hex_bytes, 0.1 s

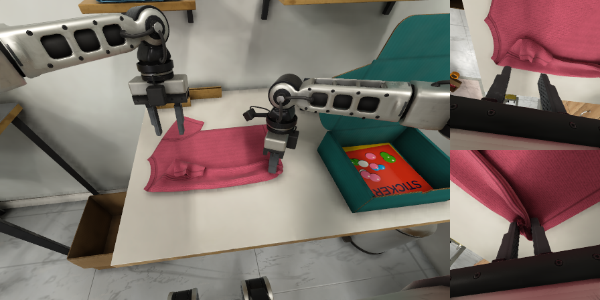R 134 435 309, 3 98 -22, 39 19 90, 20. L -133 324 337, 3 97 -26, 100 -2 4, 44. Base. Head -8 50. Camera 1246, 0 77 64, 100 0 0

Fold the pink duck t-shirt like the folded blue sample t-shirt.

8048287F1798838802B9E8008008008008008009A3800800800800800
